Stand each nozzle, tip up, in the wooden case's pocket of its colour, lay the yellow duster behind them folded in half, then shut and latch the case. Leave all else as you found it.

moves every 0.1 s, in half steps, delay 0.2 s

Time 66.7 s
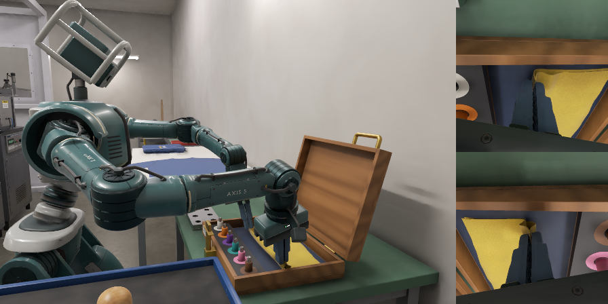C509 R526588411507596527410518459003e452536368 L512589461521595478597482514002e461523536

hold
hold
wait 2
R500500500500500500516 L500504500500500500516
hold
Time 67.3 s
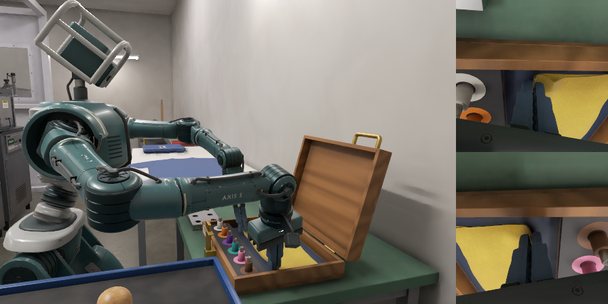C509 R524590410505596527410516459003e451536367 L509590460519596478598484514002e461522536

hold
hold
R500496500 L496502499
R500478500 L496482499
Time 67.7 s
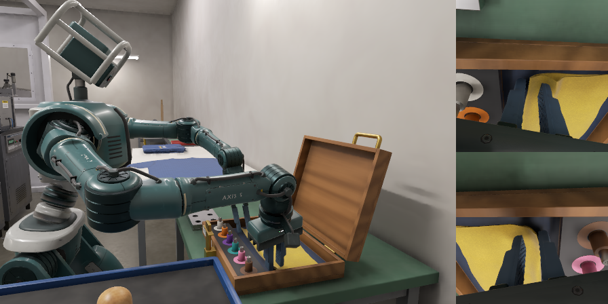C509 R524590410505596527410516459019e451536367 L510589460520595477598483514018e461522536

R500456500 L496456499
R500434500 L500428500
R502418500500500500506 L499416504500500500506
R509414504501500496500 L491416521e497450526
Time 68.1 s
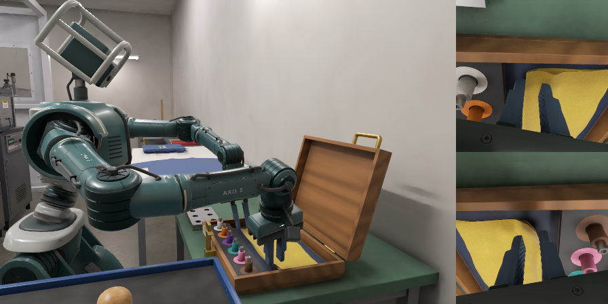C509 R524585410505596527410516459019e451535367 L509585460519596478598484514018e461520537

R518414510502502492500 L481424541e494452548
R535414516501506484500e518470512 L468444565e488460577
R553416522501508478500 L459464585e481470596
R566418526502510472500 L455476597500500502500e473478605
